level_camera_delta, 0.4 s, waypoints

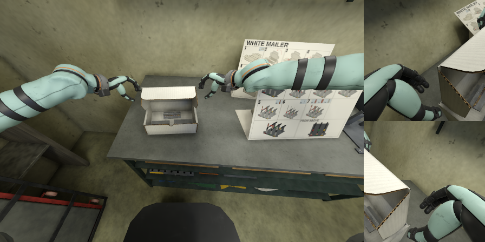R 92 316 413, -42 90 11, -35 -27 89, 40, tips 13 13 105, 18 66 105, 3 65 105. L -193 319 400, 41 90 14, -27 27 -93, 39, tips 13 -13 105, 18 -65 106, 3 -65 105. Base. Head 0 43. Camera 488, 0 78 63, 100 0 0

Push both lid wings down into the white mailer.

R462502500501500500501t500500500i500500500m500500500 L540502503502500500501t500500500i500500500m500500500 B500500500
